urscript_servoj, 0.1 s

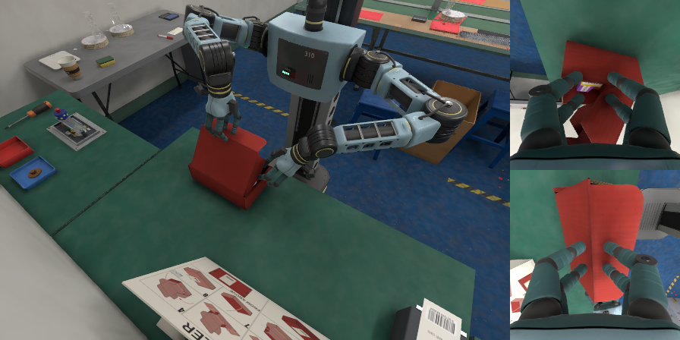R joints 114 14 -99 73 -69 93 57, 514 -31 1007, 3 0 -100, -100 -1 -3, 23, tips 19 -20 131, 19 20 131, -19 19 131, -19 -20 131. L joints 93 61 -98 111 -77 49 65, 497 119 892, 23 -57 -79, 94 35 2, 33, tips 19 25 131, 19 -25 131, -19 -24 131, -19 24 131. Torso joints 601. Base. Camera 893 361 1489, -50 -37 -78, -58 81 -1
servoj([1.9881, 0.2404, -1.7281, 1.2718, -1.1992, 1.6225, 1.0002]) # right
rq_move(201) # right
set_thumb([0.019, -0.020, 0.131]) # right
set_index([0.019, 0.020, 0.131]) # right
set_middle([-0.019, 0.019, 0.131]) # right
set_ring([-0.019, -0.020, 0.131]) # right
servoj([1.6246, 1.0567, -1.7020, 1.9457, -1.3388, 0.8536, 1.1377]) # left
rq_move(179) # left
set_thumb([0.019, 0.025, 0.131]) # left
set_index([0.019, -0.025, 0.131]) # left
set_middle([-0.019, -0.024, 0.131]) # left
set_ring([-0.019, 0.024, 0.131]) # left
set_torso([0.601])
set_base([0.000, 0.000, 0.0000])

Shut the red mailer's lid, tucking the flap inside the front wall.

servoj([1.9822, 0.2695, -1.7312, 1.3459, -1.2053, 1.5999, 1.0239]) # right
rq_move(174) # right
set_thumb([0.019, -0.027, 0.131]) # right
set_index([0.019, 0.026, 0.131]) # right
set_middle([-0.019, 0.030, 0.131]) # right
set_ring([-0.019, -0.026, 0.131]) # right
servoj([1.6008, 1.0615, -1.7221, 1.9621, -1.3794, 0.8151, 1.1634]) # left
rq_move(180) # left
set_thumb([0.019, 0.025, 0.132]) # left
set_index([0.019, -0.025, 0.132]) # left
set_middle([-0.019, -0.025, 0.131]) # left
set_ring([-0.019, 0.024, 0.132]) # left
set_base([0.000, 0.000, -0.0001])
